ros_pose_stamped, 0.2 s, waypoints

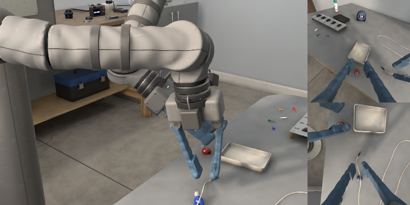R 716 -2 863, 16 12 -98, 94 28 18, 18. L 655 118 875, 74 29 -60, 37 -93 0, 30. Camera 973 -525 1251, -55 74 -39, 80 59 0
right_pose: {position: {x: 0.7158, y: -0.0024, z: 0.8633}, orientation: {x: 0.591, y: 0.801, z: 0.095, w: 0.027}}
right_gripper: {position: 0.0180}
left_pose: {position: {x: 0.6548, y: 0.1176, z: 0.8751}, orientation: {x: -0.879, y: -0.169, z: -0.438, w: 0.082}}
left_gripper: {position: 0.0300}

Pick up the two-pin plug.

right_pose: {position: {x: 0.7163, y: -0.0039, z: 0.8588}, orientation: {x: 0.589, y: 0.802, z: 0.093, w: 0.026}}
right_gripper: {position: 0.0130}
left_pose: {position: {x: 0.6548, y: 0.1176, z: 0.8750}, orientation: {x: -0.879, y: -0.168, z: -0.437, w: 0.083}}
